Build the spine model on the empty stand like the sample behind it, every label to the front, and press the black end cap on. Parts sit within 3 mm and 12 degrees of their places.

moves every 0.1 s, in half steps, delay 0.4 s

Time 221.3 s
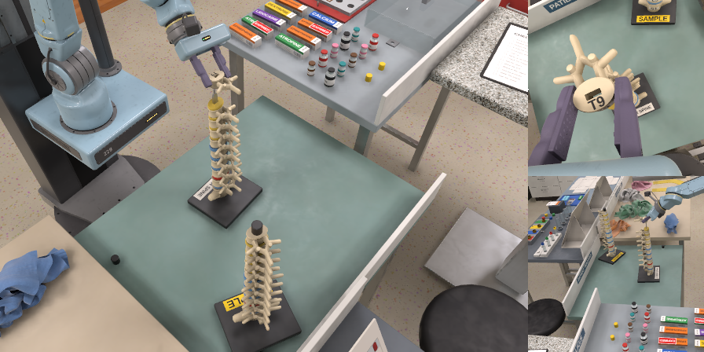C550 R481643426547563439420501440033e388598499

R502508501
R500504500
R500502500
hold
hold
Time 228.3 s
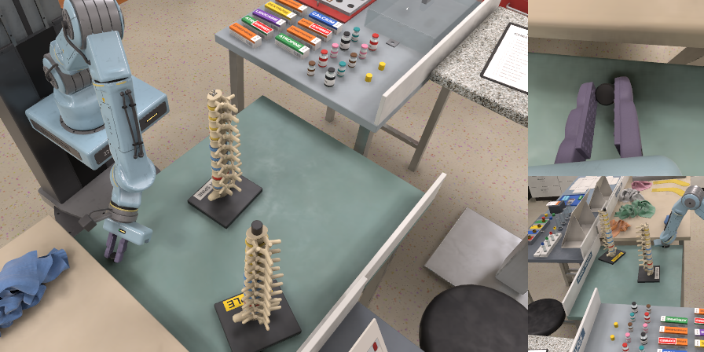C550 R422730381472572436409502542016e422623455

R531406544495488496500
R532410543497488495500
R535408545498488496500
R537412544498486496500
R541412545498484496500
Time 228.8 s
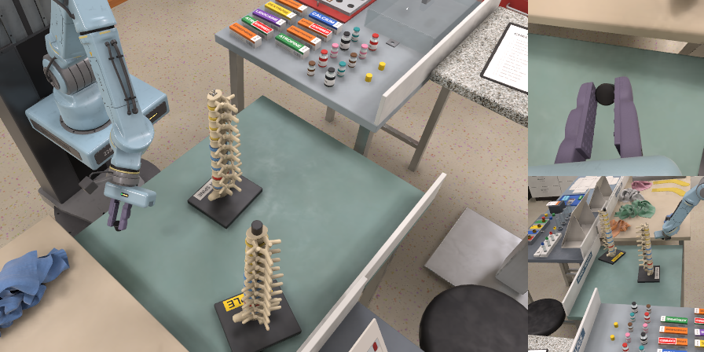C550 R429706391481570431406507533016e410608474

R542412543500484497500
R548414543501482498500
R554416542503478500500
R559418541504476501500
R565424541503472503500
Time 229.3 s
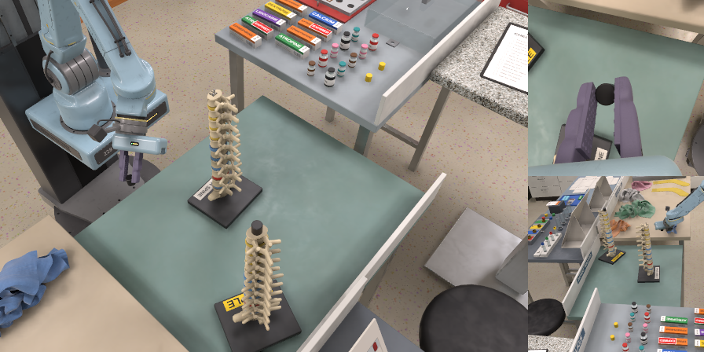C550 R439681403494569428403511519016e395600490

R569428542502468504500
R572432545502464507500
R574440546501464508500
R571448546501466508500
R565456547501470508500
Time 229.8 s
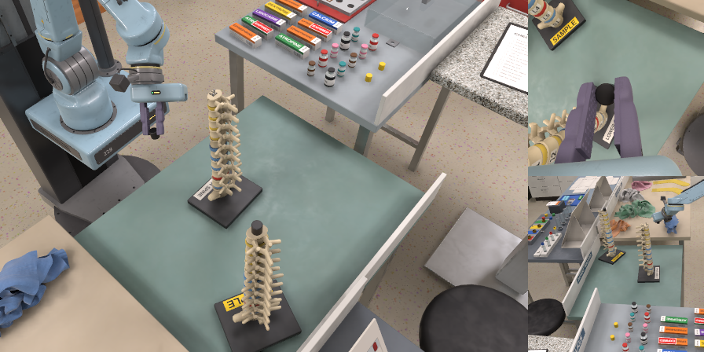C550 R455659415510571430401510497016e388598498

R555468538499476507500
R541478529499482504500
R527486520499488502500
R515492513499494502500
hold
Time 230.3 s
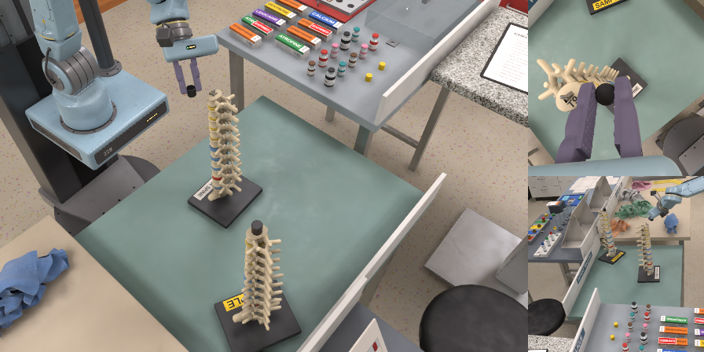C550 R473644428525572436406503467016e390598498

hold
hold
hold
R508502491504498495500
R514504483506498490500
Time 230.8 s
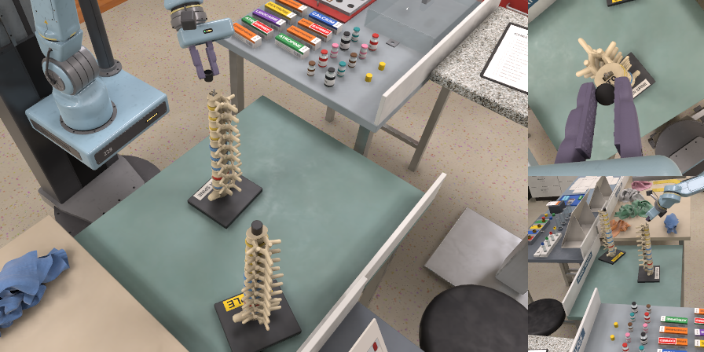C550 R479641432528572437409501460016e391598498

R514508480506500490500
R510510485505500491500
R508512491502500494500
R503514497
R500512500
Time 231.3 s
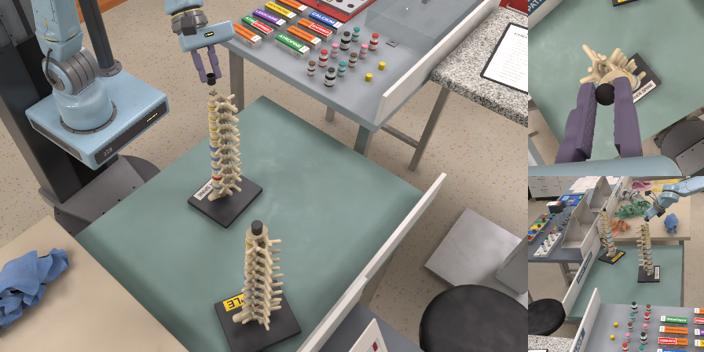C550 R481642429533573440409507459016e392598497

R500510500
R500512500
hold
hold
R501504498
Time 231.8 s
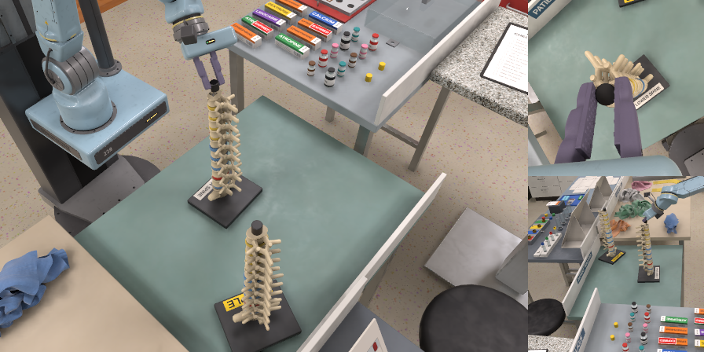C550 R481645427535572440409510459016e393598496

R501508498
R503512497
R504514495
R504518495
R505524494
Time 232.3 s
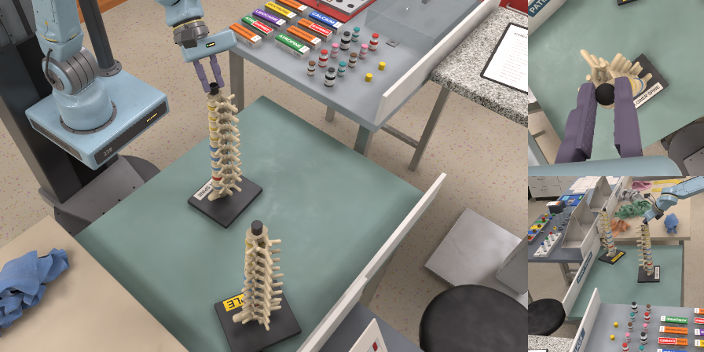C550 R482646427534573441409510459016e393599496

R506526492
R506530492
R506530492
hold
hold
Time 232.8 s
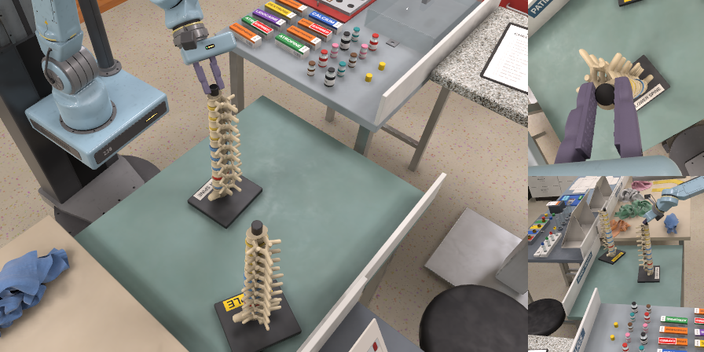C550 R482647427536571440410510459017e393598496

R504518495
R504514495
R503508497
R501504498
R502500501
R500496503
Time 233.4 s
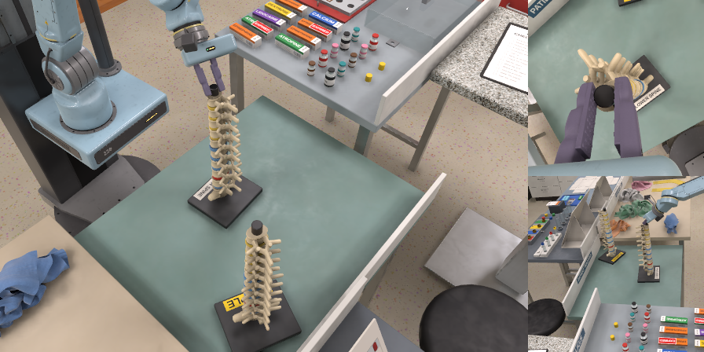C550 R482648427535572440409510459017e394599496

hold
hold
R502498501
R502498501501500498514
hold
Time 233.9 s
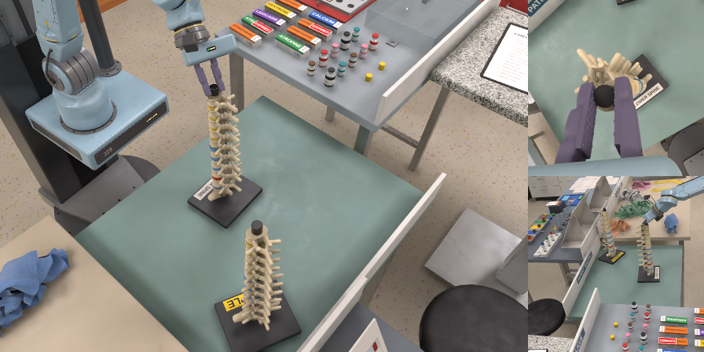C550 R482648427534573440409509459016e394599496

R502500501
R502500501
hold
hold
R497494503
R492486506
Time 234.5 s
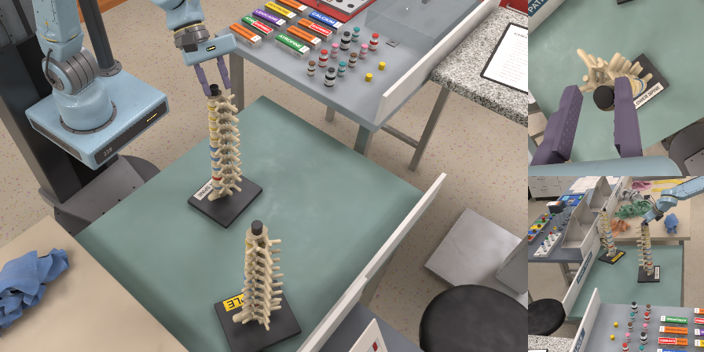C550 R482648427534573441409510459031e394599496

R490474512
R487468518500500500513
R480472533
R472478547500500500540
R465478557500500500533
R463476563
R465478557
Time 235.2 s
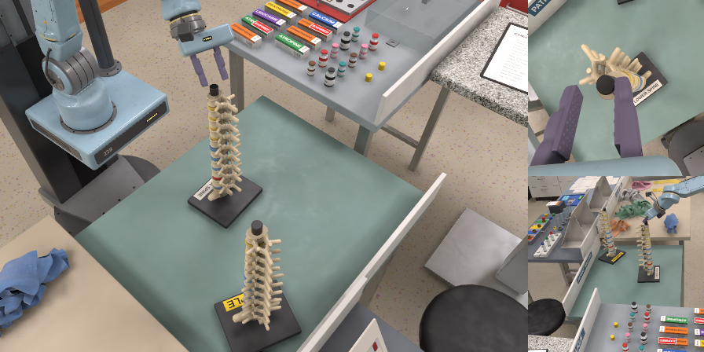C550 R479642431535573441409510459034e389598499

R473482545
R484488528
R490494518
R495498509
hold
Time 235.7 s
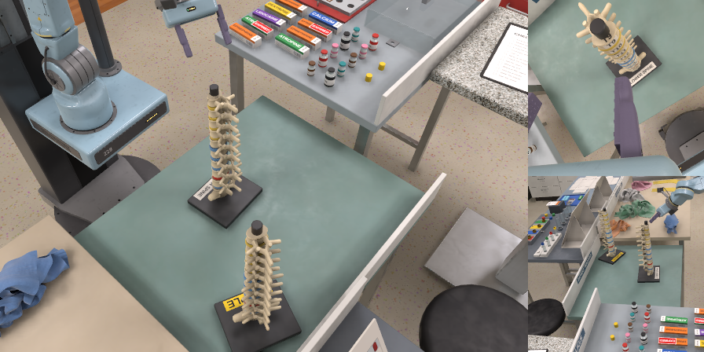C550 R470636446535572441409510459072e376597507

hold
hold
hold
hold
hold
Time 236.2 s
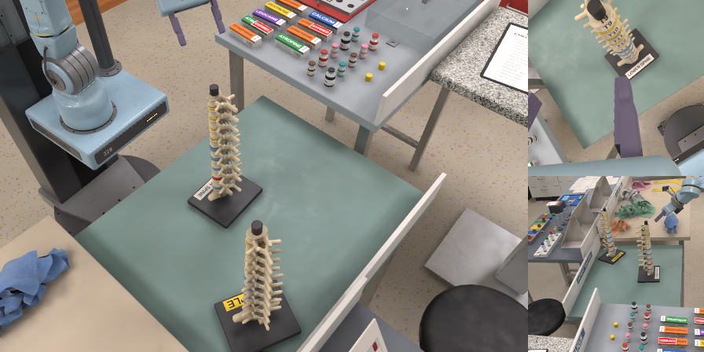C550 R468635449535573441409510459072e375597508

hold
hold
hold
hold
hold
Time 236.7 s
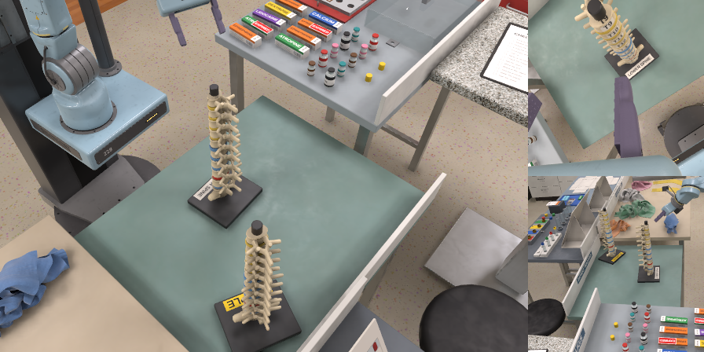C550 R468635449535573441409510459072e375597508

hold
hold
hold
hold
hold
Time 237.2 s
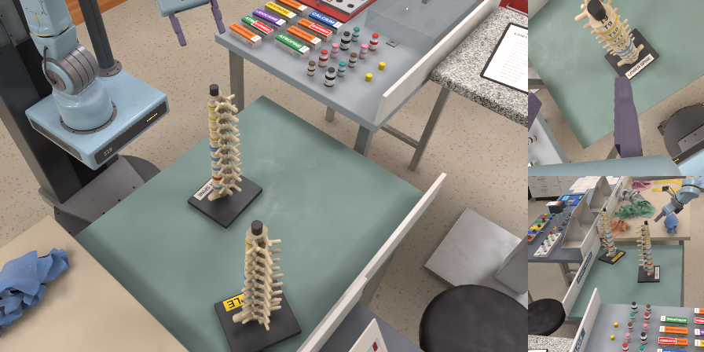C550 R468635449535573441409510459072e375597508

done
